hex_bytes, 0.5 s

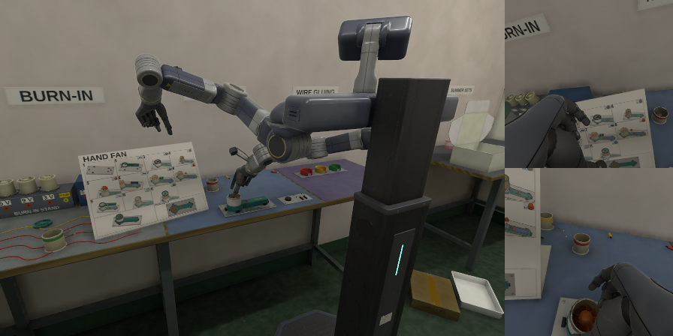R -74 441 998, -42 90 -8, -16 1 99, 47, tips 15 4 125, 15 89 126, 6 44 74, -10 40 66, -22 39 59. L -304 173 904, 25 93 27, 74 0 -67, 37, tips 15 -11 124, 15 -82 126, 7 -44 74, -10 -40 66, -21 -39 60. Base. Camera 533, 0 32 95, 100 -1 0

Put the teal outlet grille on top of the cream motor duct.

8117F980F8008008008208008008008008008008008008008008008008008008007E17F68018008008009CF8008008008008008008008008008008008008008008007F3C93806
